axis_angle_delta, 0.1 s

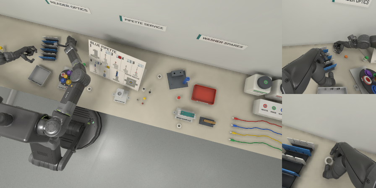R 657 57 10, -4 53 -85, 100 10 1, 22, tips 17 21 106, 17 73 107, 6 44 74, -10 40 66, -21 39 60. L 462 173 142, 2 -67 -75, -100 -6 2, 28, tips 16 -17 107, 16 -77 108, 6 -43 74, -10 -40 66, -21 -39 60. Base. Camera 163 -692 1357, 18 4 -98, 25 -97 0

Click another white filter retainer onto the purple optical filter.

right position: 0.0 0.1 -1.0; gripper: 1.9; thumb: 0.0 0.1 0.0; index: 0.0 -0.5 0.0; middle: 0.0 0.0 0.0; little: 0.0 0.0 0.0
left position: 0.0 0.0 0.0; rotation: 0.68 -0.71 -0.20 0.1; gripper: 2.8; thumb: 0.0 0.0 0.0; index: 0.0 0.0 0.0; middle: 0.0 0.0 0.0; ring: 0.0 0.0 0.0; little: 0.0 0.0 0.0
base: 0.0 0.0 0.0
